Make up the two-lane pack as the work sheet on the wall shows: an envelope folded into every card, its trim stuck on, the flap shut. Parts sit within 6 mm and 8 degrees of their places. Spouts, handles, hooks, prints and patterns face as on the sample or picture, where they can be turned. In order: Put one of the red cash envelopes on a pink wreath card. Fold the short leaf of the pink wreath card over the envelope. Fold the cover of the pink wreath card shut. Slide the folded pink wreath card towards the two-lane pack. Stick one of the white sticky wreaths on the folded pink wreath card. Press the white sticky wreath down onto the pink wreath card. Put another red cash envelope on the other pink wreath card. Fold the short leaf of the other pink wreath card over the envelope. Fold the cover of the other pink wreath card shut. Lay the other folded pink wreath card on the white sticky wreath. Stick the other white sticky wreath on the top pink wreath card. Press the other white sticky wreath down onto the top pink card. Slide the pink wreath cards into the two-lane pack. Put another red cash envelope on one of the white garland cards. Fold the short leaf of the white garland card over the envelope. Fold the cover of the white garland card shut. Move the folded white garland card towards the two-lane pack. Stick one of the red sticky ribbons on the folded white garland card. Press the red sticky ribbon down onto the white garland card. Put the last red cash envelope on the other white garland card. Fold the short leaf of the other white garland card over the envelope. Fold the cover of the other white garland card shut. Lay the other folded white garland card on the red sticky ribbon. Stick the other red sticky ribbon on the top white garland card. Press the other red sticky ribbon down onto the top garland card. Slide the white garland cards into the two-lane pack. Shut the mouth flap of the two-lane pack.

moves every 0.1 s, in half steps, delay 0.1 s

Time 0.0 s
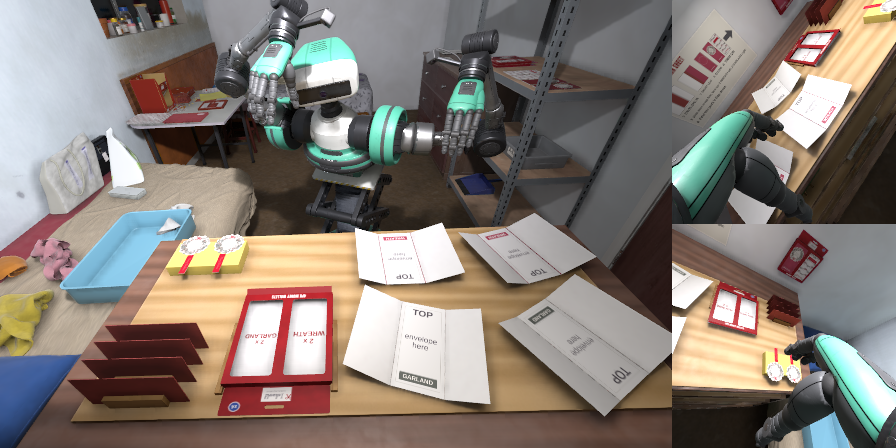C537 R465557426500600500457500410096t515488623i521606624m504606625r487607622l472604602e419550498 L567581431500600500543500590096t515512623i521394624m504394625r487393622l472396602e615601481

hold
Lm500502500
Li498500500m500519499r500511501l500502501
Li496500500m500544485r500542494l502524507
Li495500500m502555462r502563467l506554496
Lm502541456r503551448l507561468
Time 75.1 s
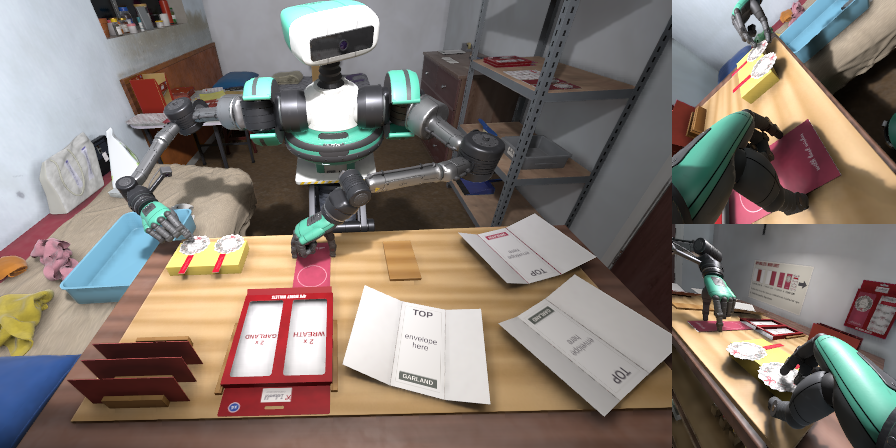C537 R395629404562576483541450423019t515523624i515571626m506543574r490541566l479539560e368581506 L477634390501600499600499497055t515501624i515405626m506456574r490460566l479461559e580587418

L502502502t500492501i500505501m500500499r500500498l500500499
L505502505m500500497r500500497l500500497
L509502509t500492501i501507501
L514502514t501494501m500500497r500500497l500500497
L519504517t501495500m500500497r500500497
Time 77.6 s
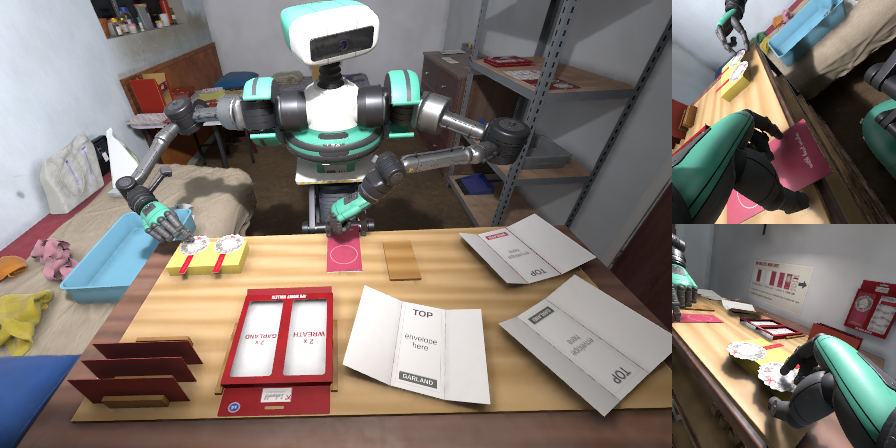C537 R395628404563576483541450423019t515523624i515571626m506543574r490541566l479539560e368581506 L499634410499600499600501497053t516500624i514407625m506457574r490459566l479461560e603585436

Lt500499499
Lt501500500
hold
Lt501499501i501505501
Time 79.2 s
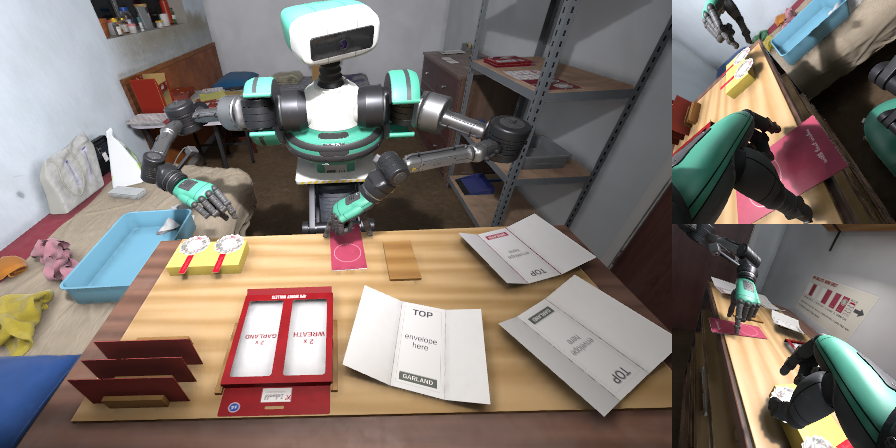C537 R429616411548587494575456451019t515523624i515571626m506543574r490541566l479539560e367580503 L499632405499600500600501499072t515513623i515395624m506457574r490459566l479461560e602584435

R640498512486468512500 L498498474498496500500
R638498504486468512500 L498500476
R640498492484468513500 L499504480500498502500
R639500486484470511500 L498506486
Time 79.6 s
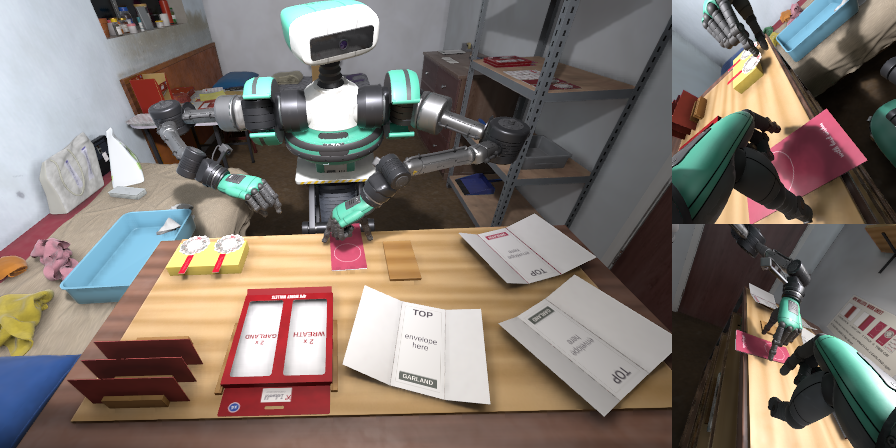C537 R456616412541591496588460473019t515523624i515571626m506543574r490541566l479539560e364576483 L499632401499600499600501501072t515513623i515394624m506457574r490459566l479461560e600584433

R638504492481468509500 L499508492
R637512506479466509500 L500506498
R632526527475462508500e552476356
R622540541475462508500e564476368
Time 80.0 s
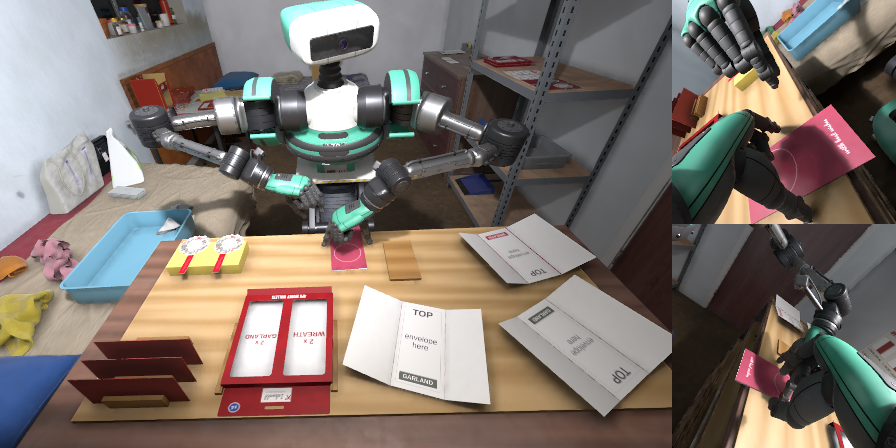C537 R484619413535593492593464501019t515523624i515571626m506543574r490541566l479539560e370571452 L498634399499600499600501501072t515513623i515394624m506457574r490459566l479461560e600585433

R598550545479466505500e564482393
R571550539483474505500e554492420
R538546522490486502500e535502454
R515536508
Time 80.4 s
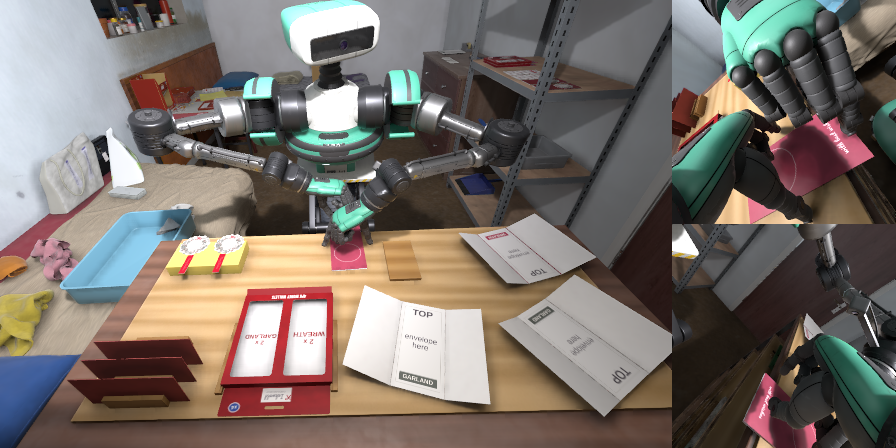C537 R499628421534593487593469522019t515523624i515571626m506543574r490541566l479539560e381569435 L499634399498600499600502502072t515513623i515394624m506457574r490459566l479461560e600585433

R502528502
R500518500
R500510500
hold
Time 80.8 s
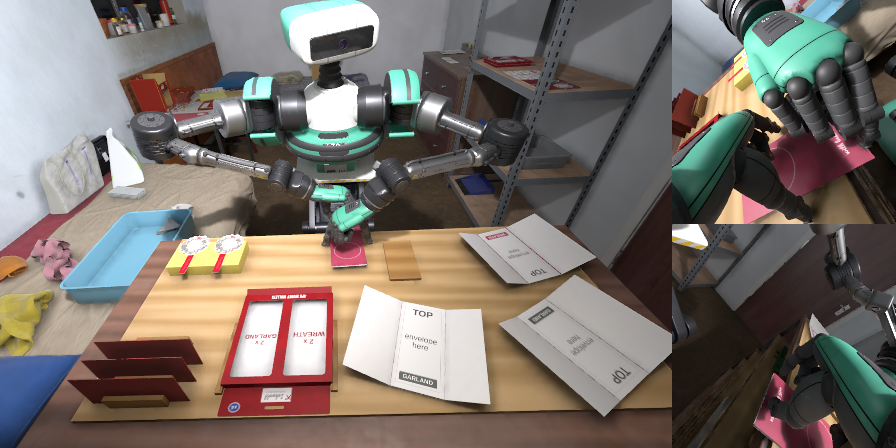C537 R499632421534593487592469522019t515524624i515571626m506543574r490541566l479539560e382571434 L499634400498600499600502502072t515513623i515394624m506457574r490459566l479461560e600585433

R500502500t501501501
hold
hold
hold
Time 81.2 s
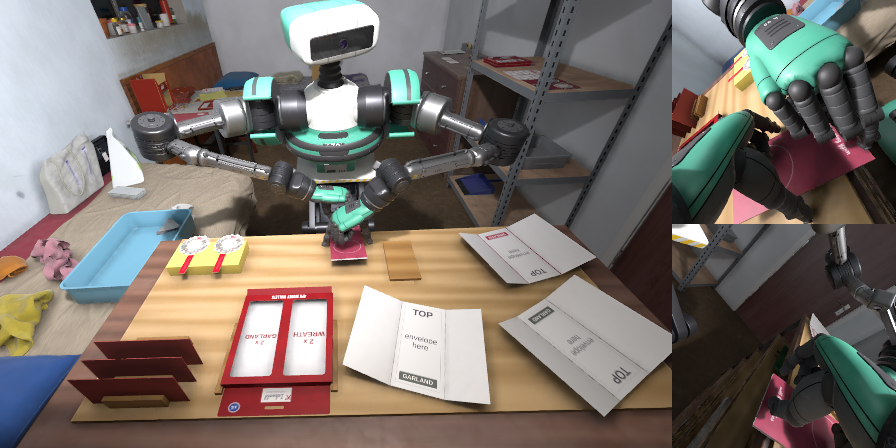C537 R499633421534593487592469522018t515524625i515571626m506543574r490541566l479539560e382571434 L499634400498600499600502502072t515513623i515394624m506457574r490459566l479461560e600585433

Lt500497501
L500500502494500501500t500489502i500506502
L501500504488498500500t500484502i500511502
L501498506482498501500t500486500i500512501
L501496506480500499500t500490500i500511500
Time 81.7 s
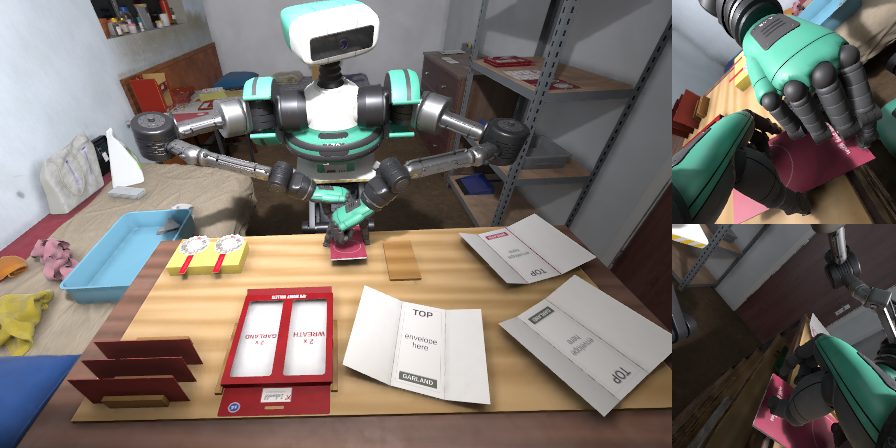C537 R499633421534593487592469522018t515525625i515571626m506543574r490541566l479539560e382571434 L499634400498600494600502502056t515501625i515402626m506457574r490459566l479461560e601584435

L499498504486500500500t500500501i500502501l500500499
Lt500498501i500503502m500500497r500500497l500500498
L500500500498500500500l501500497
Lt500492500i500507500m500500497r500500497
